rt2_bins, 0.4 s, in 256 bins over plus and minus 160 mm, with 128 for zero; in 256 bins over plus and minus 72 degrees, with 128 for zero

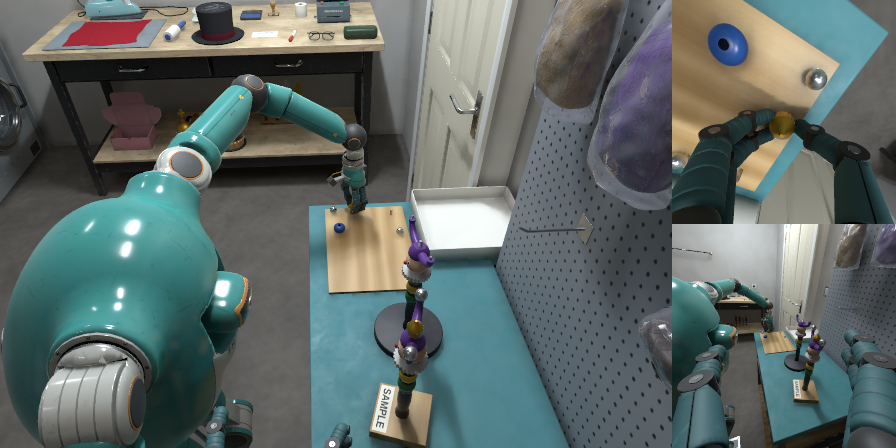R 267 -306 410, 32 95 -7, 94 -31 13, 126, tips 0 -75 146, 12 74 147, -12 74 147. L 428 560 36, 0 0 -100, -42 91 0, 18, tips 0 18 144, 12 -18 146, -12 -16 146. Base. Camera 323 -564 934, 4 76 -65, 100 -6 -1

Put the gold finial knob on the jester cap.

0 128 128 128 128 128 128 0 128 128 128 128 128 128 128 128 128 133 106 191 128 128 124 249 128 126 127 128 129 128 128 130 127 128 128 128
